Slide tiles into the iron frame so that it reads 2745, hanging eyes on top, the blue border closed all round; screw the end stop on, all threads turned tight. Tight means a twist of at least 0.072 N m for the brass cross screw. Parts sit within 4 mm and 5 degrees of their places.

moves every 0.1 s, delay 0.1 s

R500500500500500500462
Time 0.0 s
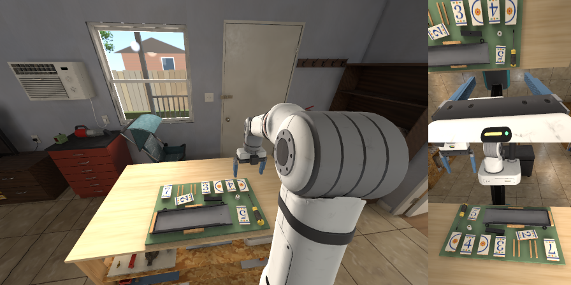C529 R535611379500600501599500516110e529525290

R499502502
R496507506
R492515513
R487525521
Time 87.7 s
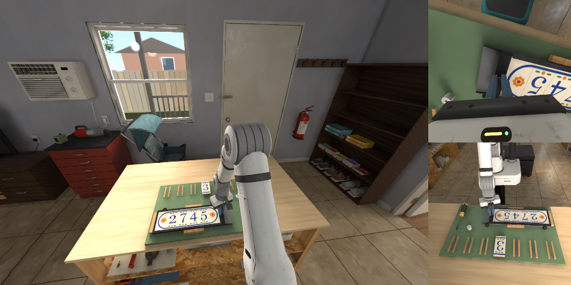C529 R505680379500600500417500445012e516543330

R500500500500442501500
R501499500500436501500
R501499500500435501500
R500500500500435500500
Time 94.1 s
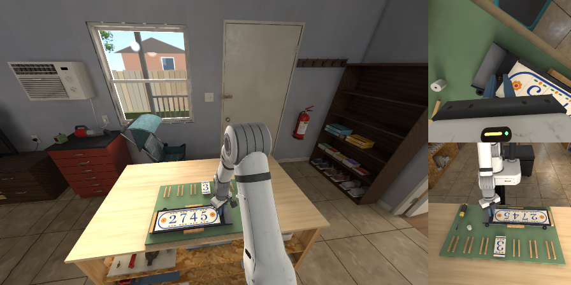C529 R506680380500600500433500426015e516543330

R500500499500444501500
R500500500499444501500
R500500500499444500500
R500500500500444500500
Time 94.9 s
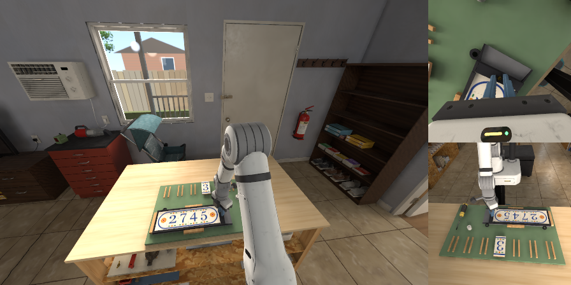C529 R505681380500600500572500431015e516543331

R500499499500444500500
R500500500499444500500
R500500500499445500500
R500500500500452500500
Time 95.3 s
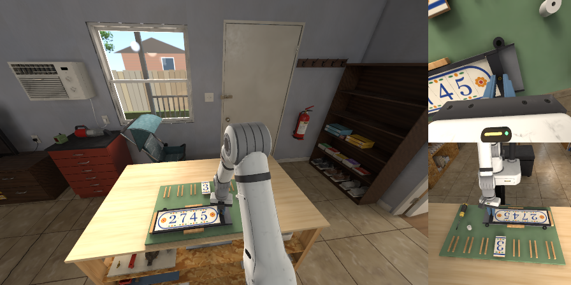C529 R505680380500600500600500500015e516543330

R500500500500465501493
R500500500500491500500
R500500500500518500500
R500500500500539500500
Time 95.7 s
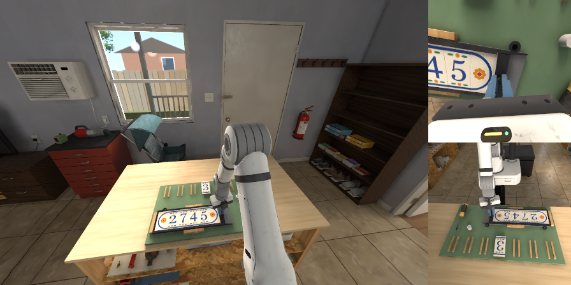C529 R506681380500600500594500533008e516544331

R500499500500551500500
R500499500500556499500
R500499500500556499500
R500499500501556500500
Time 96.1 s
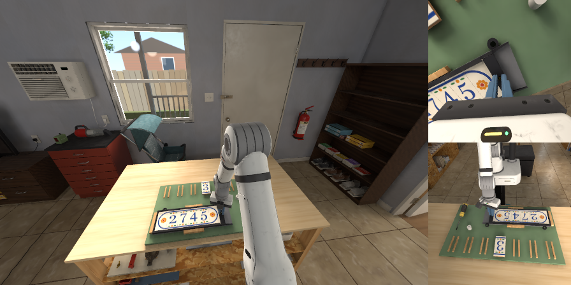C529 R506681380501600500590499457008e516544331

R500499500501556500500
R500499500500556500500
R500499500500556500500
R500499500500556500500
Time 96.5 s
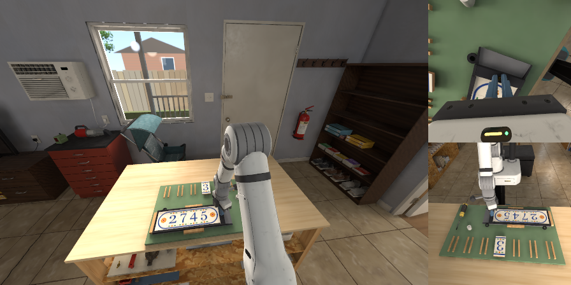C529 R506681380500600500544500410008e516544331

R500499500501556499500
R500499500500556499500
R500499500500556500497
R500499500500556500500
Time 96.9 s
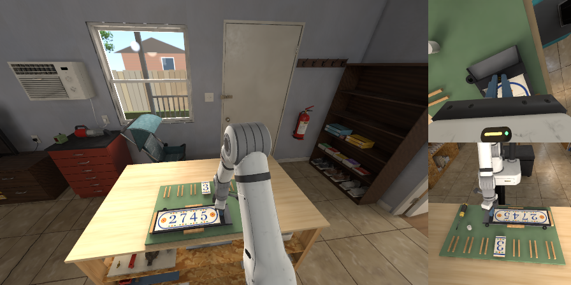C529 R506681380500600500460500408008e516544331

R500499500501555499500
R500499500501548499500
R500499500501538500500
R500499500500522500500
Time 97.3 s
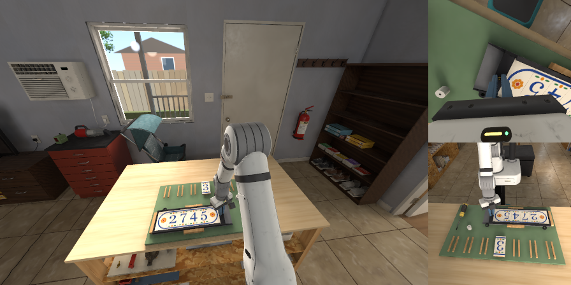C529 R506681380500600500412500453007e516543330

hold
hold
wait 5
R500498499500500500513
hold
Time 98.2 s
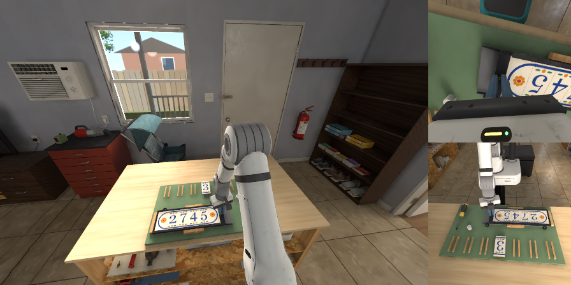C529 R506681380500600500409500459007e516544330

hold
hold
R500500500
hold
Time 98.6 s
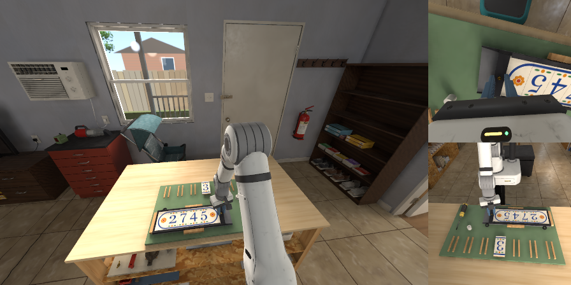C529 R506680379500600500409500459020e516543330

hold
hold
R500496500
R500490500
R502482499500496500500
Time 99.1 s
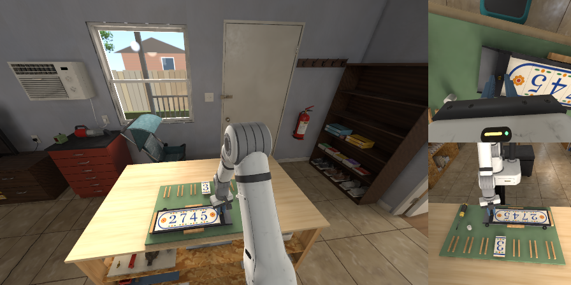C529 R506679379500600500409500459020e516543330

R507476498500488500500
R515477498500476500500
R522485497500464501500
R527494497500456501525
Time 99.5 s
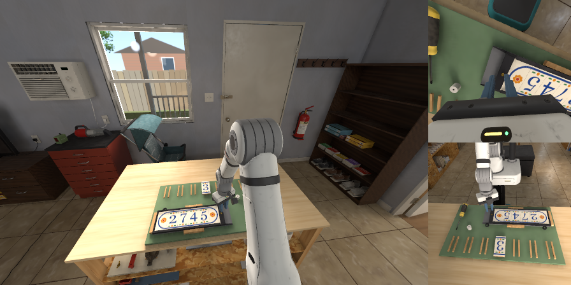C529 R511671379500600500425500434020e520538323

R530498496500452500500
R531499495500450500500
R530499495500449500500
R530500496500449500500
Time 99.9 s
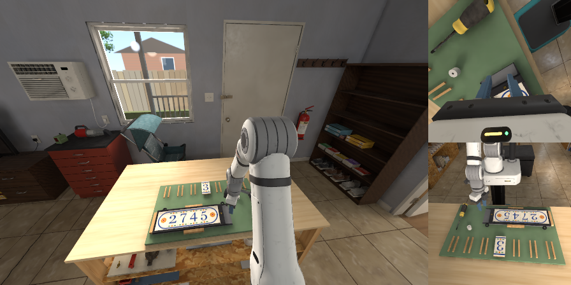C529 R523670377500600501482501402044e526537322

R530500496499449500500
R530500496499450500500
R531500496500450500500
R531500496500449500500
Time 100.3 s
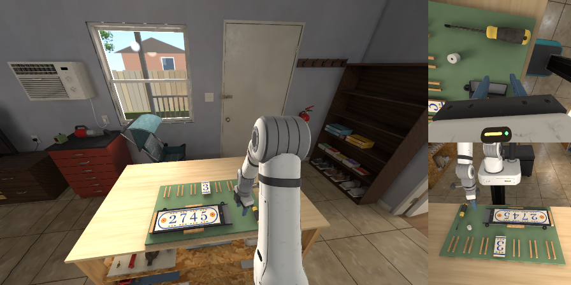C529 R533670376500600500542500409045e530536321

R530500495500449500500
R530500496500450500500
R530500496500450500500
R529500496500453500500
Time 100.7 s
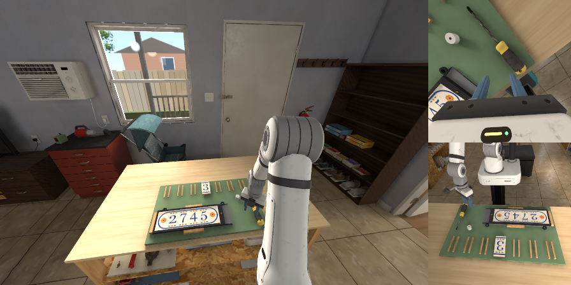C529 R546670374500600500590500457045e536536320

R525501496500458500500
R520502497500467500500
R513504498500477500500
R507504499500488499500
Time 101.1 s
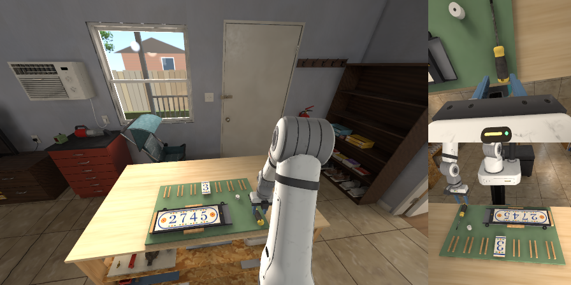C529 R555671373499600500599501512045e542537320

R502502500500495499500
hold
hold
hold
R501505499500502500500
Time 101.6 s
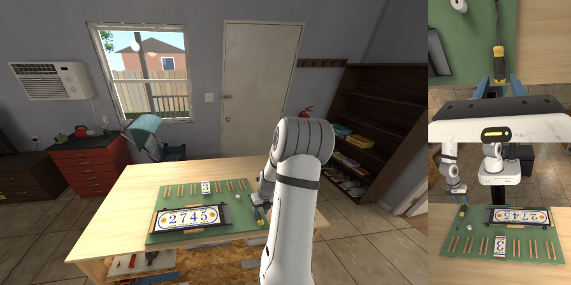C529 R556672373500600500599500516045e542537321

R501511498500503500500
R501517498500503500500
R501519499500502500500
R501519499
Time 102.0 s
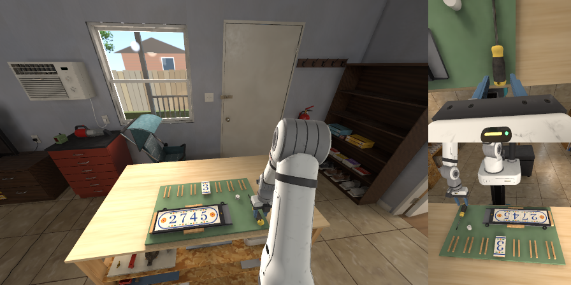C529 R556676372500600500599500513045e543539323

R500518499500501500500
R500515500
R500512500
R500507500
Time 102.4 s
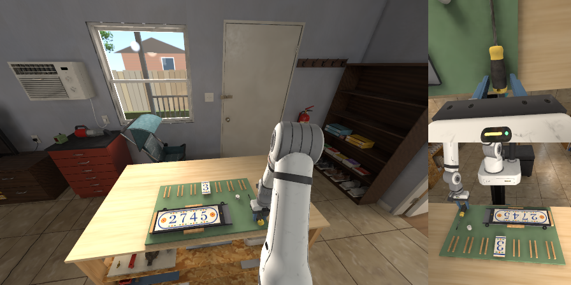C529 R556683372500600500599500512045e544543329

hold
hold
R500500500500500500477
hold
hold
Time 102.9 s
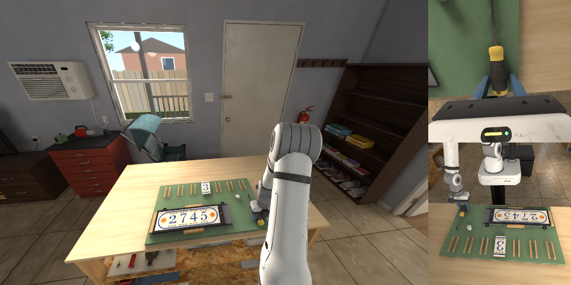C529 R556685372500600500599500512045e545544330

hold
hold
hold
hold
hold
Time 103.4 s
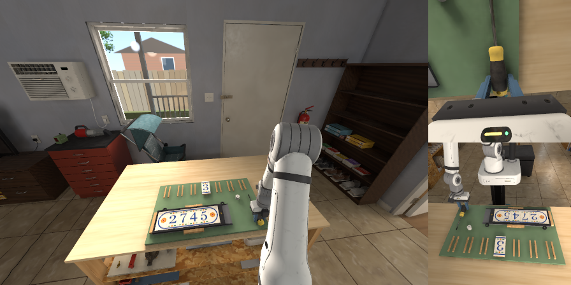C529 R556685372500600500599500512033e545544330

hold
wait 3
R500493500
R500485500
R500471501500499500500
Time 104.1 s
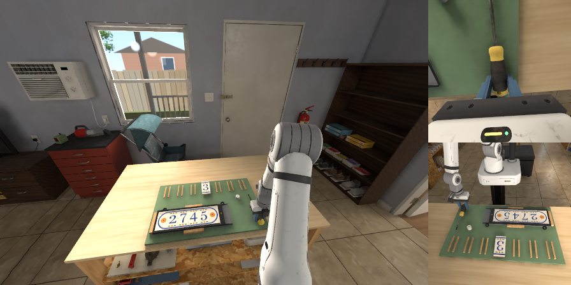C529 R556682372500600500599500512032e544542328

R500463502500495499500
R499462506500485496500
R498470509500473493500
R497478513498463490500
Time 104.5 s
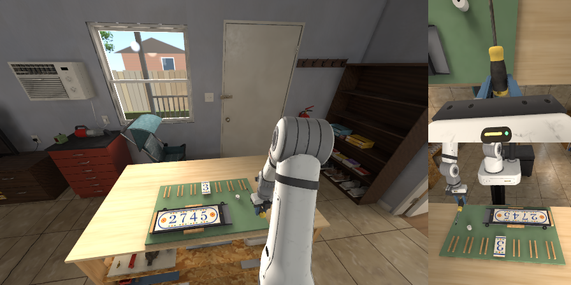C529 R556670374504600500597496525032e541537321

R497484515497459488500
R497486516496458487500
R496487516494458488500
R496486516492458488500
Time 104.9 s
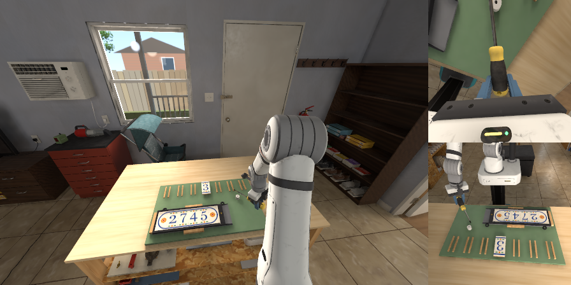C529 R555663379520598502567485573032e536535318

R497486517490458487500
R497486516488459486500
R496489515488461487500
R495501511490470490500
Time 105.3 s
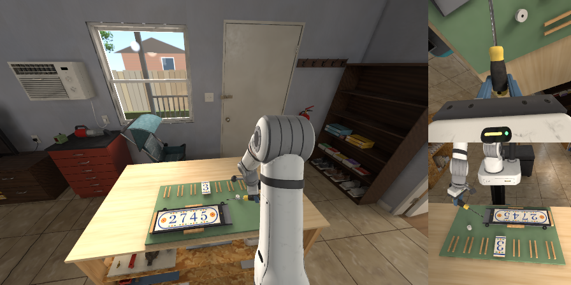C529 R553657387537593504506493600032e530536320

R495514507493480494500
R494523503496491497500
R493523501
R490514498
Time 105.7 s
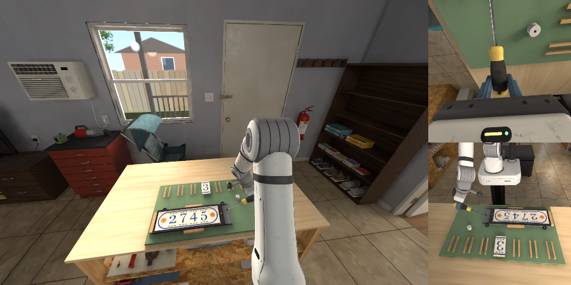C529 R551663388542590505488500599032e528539325

R487502498500500502500
R485490498500500504500
R485484498499500506500
R485482497499500507500
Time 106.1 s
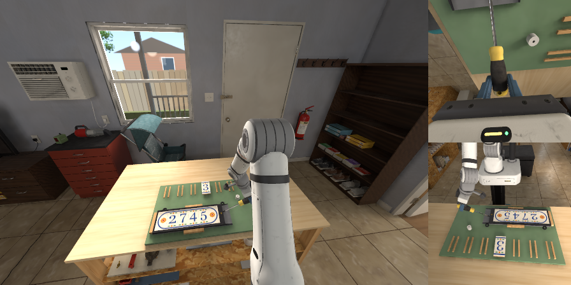C529 R545663388539592505488500599033e525538324

R483482498499500507500
R483482498499500507500
R482483498499500508500
R480484498499500509500
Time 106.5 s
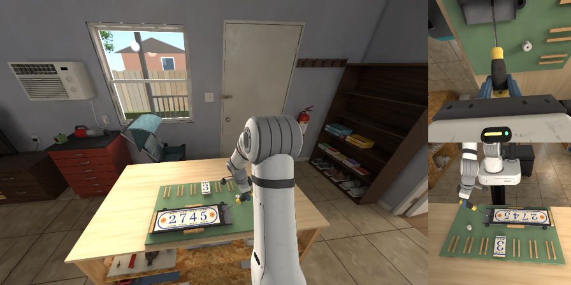C529 R539656387532595504488500599032e525535318

R479485497499500509500
R478486497499500508500
R478487497499500508500
R477488497499500508500
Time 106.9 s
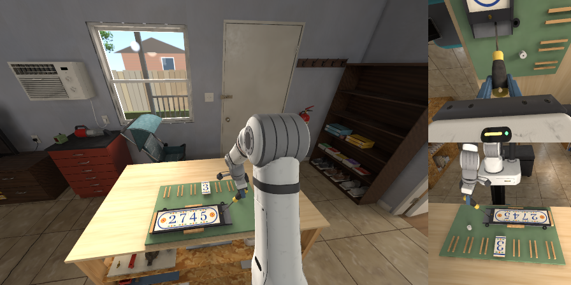C529 R531650386523597503488500599032e524533314

R477490497499500508500
R476491497498500509500
R476492497498500509500
R475494497498500509500
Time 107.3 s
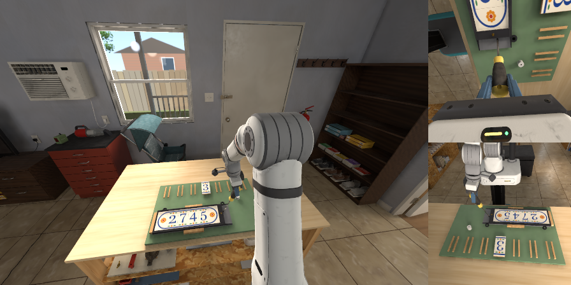C529 R522646385514599502488500599032e523531311

R475495496499500508500
R474496496499500508500
R475497497499500508500
R478499497499500508500
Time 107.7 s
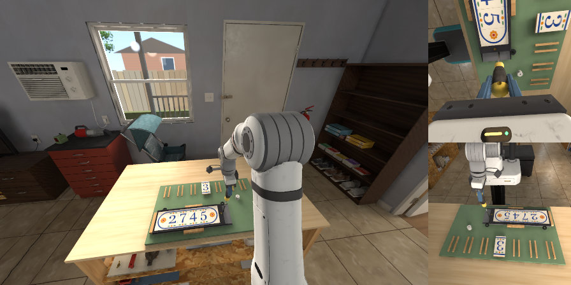C529 R514644384507600501488500599032e522531309

R483500498499500506500
R490500498499500505500
hold
hold
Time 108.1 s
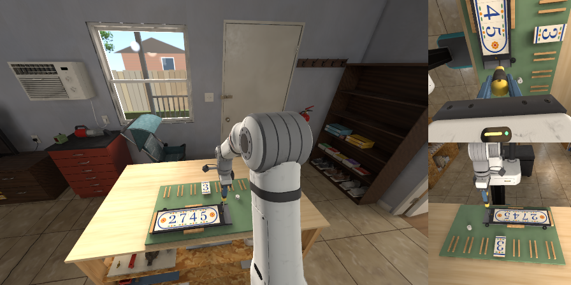C529 R508644383501600500487500599031e521531309

R499500500
hold
R499498500
R500493500
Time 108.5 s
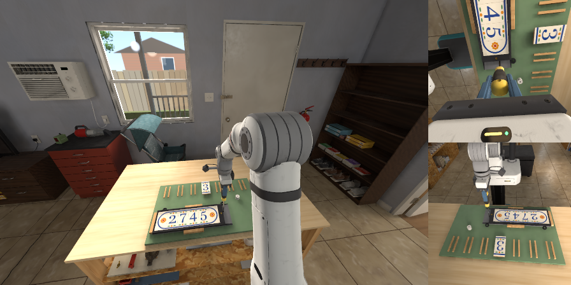C529 R508644383501600500487500599031e521531309

R499487499
R497485499
R493488499
R491494499
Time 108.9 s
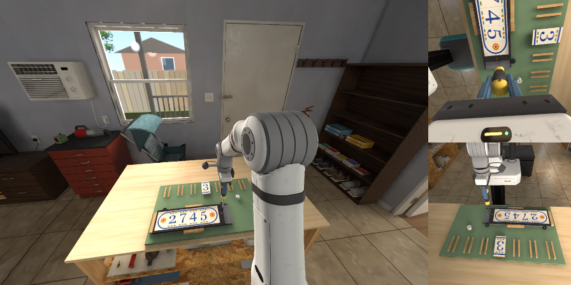C529 R507639383499600500487500599031e522530307

R492498499
hold
R499499500
hold
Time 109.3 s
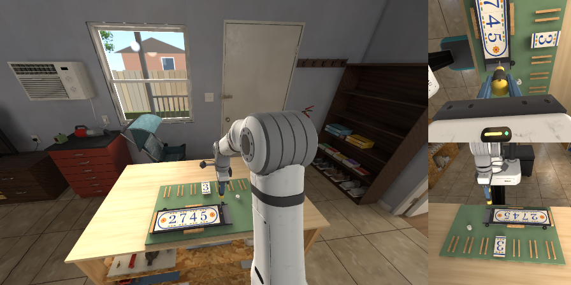C529 R505638383500600500487500599031e521530306

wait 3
R501500500
hold
hold
R500500500
hold
hold
R501500495
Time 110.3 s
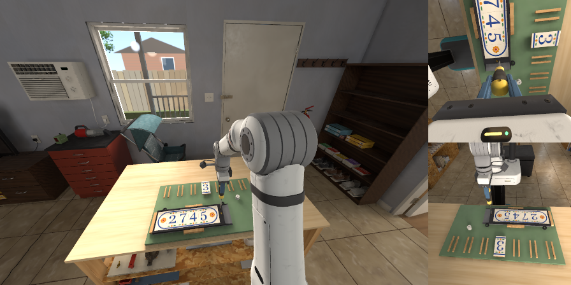C529 R505639383500600500487500599031e521530306

R502501490
R502501491
R501501496
hold
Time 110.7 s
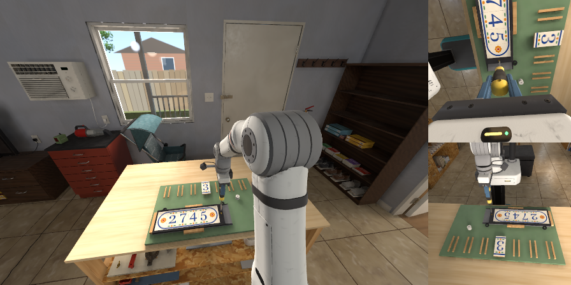C529 R506639380500600500487500599031e521529305

R500500500
hold
hold
hold
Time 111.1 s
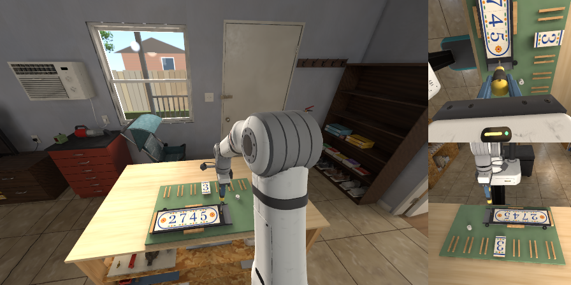C529 R506639380500600500487500599031e521529304

R500500500500503500500
R500501500500509500500
R500503500500516499500
R500504500500523499500
R500503499500527500500
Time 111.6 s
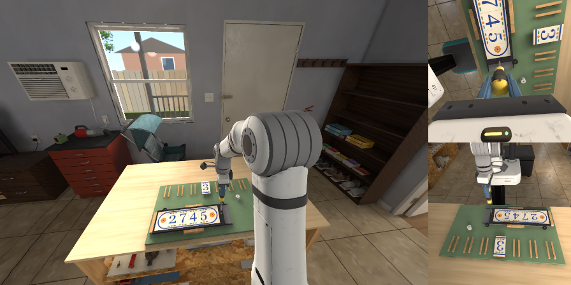C529 R506640380500600500499500600031e521529305

R500503500500529500500
R500503500500529500500
R500503500500529500500
R500502500501528500500
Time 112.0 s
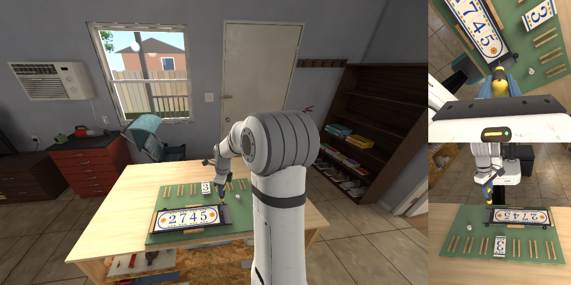C529 R506641380500600499541501591031e521529306

R500502500501529500500
R500502500500529499500
R500502501500529500500
R500502500500528500500
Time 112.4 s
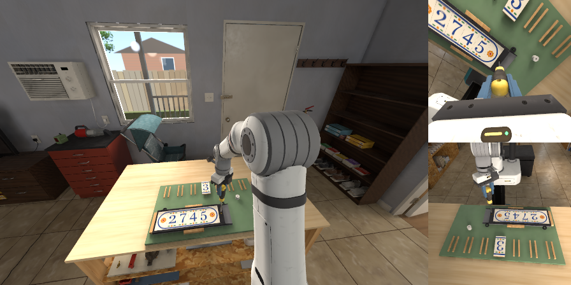C529 R506641380500600500573500568031e521529306

R500502500501529500500
R500503500501529499500
R500503500500529500500
R500502501500529500500
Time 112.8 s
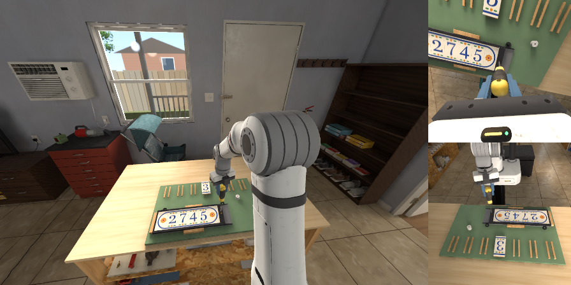C529 R505641380500600500592500539031e521529306

R500502500500529500500
R500503500501529499500
R500503500501529500500
R501503500500529500500
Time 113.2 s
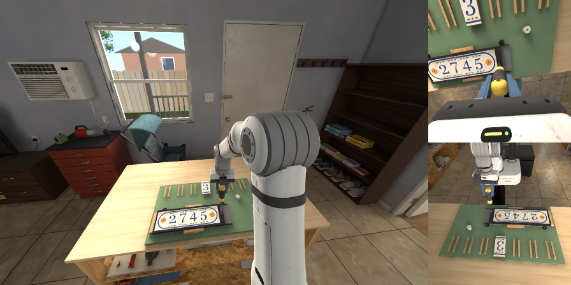C529 R505641380500600500600500500031e521529306

R500502501500529500500
R500503500500525499500
R500503500500518499500
R501502500501512500500
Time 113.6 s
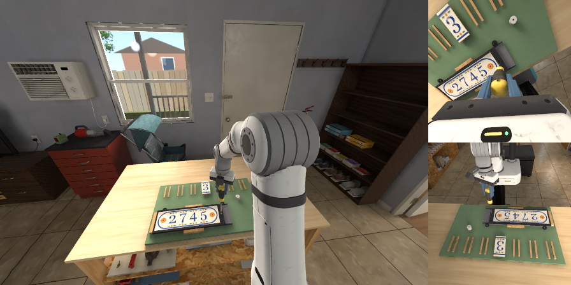C529 R505641380500600500591500460031e521529306

R501502500500510500500
R500503500500509500500
R500500500500498500500
hold
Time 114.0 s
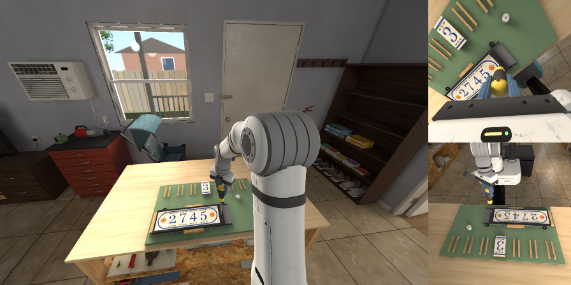C529 R506641380500600500586500448031e521529306

hold
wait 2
R500500500500501500500
R500501500500506500500
R500502500500511500500
